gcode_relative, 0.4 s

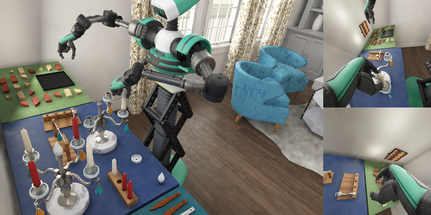R 498 -302 415, 2 5 -100, 83 -56 -1, 24, tips 15 20 124, 15 74 125, 6 44 74, -10 41 66, -22 40 59. L 371 123 348, -26 -19 -95, -49 87 -4, 17, tips 15 -24 124, 15 -69 126, 6 -45 71, -10 -40 64, -22 -39 58. Base. Camera 836 988 891, -54 -66 -52, -80 59 9

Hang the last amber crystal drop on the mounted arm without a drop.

T1 G91 G1 X0.0 Y0.0 Z0.0 A0.0 B0.0 C0.0 S23.9
T2 G91 G1 X6.1 Y4.6 Z21.8 A0.0 B0.0 C0.0 S16.9
T2 M100 (middle) 0.2 0.3 2.1
T2 M100 (ring) 0.0 0.0 1.0
